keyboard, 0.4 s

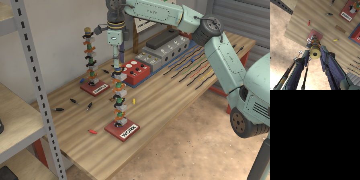R -68 577 945, 0 100 0, 18 0 98, 30. Base. Camera 1674, 0 61 79, 100 0 0

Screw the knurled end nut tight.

> d1 w1 e45 x5
